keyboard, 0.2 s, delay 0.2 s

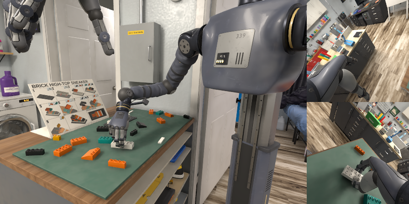R -131 337 714, 0 100 -1, -14 -1 -99, 26, tips 15 27 124, 23 69 125, 6 69 125, -9 40 61, -20 39 55. L -126 -26 275, 0 100 0, 84 0 55, 96, tips 15 12 123, 21 -106 124, 4 -106 125, -13 -107 122, -28 -104 102. Base. Camera 371, 0 21 98, 100 -2 0

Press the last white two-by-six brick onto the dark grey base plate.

R> a3 r13 w42 k2 e12 j1 x14 thumb 0 -2 0 index 0 1 0 middle 0 1 0 ring 0 1 -1 little 0 1 -1
